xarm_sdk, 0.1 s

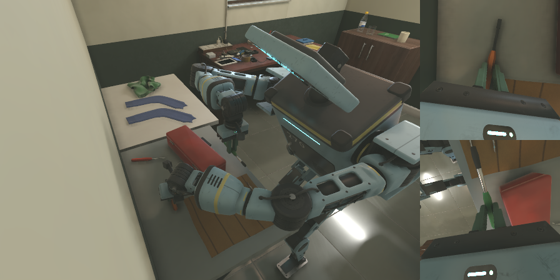R 351 -151 119, -2 -2 -100, 100 -1 -2, 15. L 628 -116 18, 11 -42 -90, -98 10 -16, 15. Base. Camera 730 409 719, -35 -69 -64, -89 46 -1
right.set_servo_cartesian([351.0, -151.1, 118.6, -178.6, 0.9, 89.5])
right.set_gripper_position(114)
left.set_servo_cartesian([627.9, -116.1, 17.5, -169.9, -23.7, -99.8])
left.set_gripper_position(112)
base.move(0.0, 0.0, 0.0)

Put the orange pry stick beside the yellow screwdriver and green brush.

right.set_servo_cartesian([356.0, -101.2, 118.6, -179.2, 0.5, 89.5])
right.set_gripper_position(67)
left.set_servo_cartesian([627.9, -116.0, 15.5, -170.1, -23.7, -99.7])
left.set_gripper_position(67)
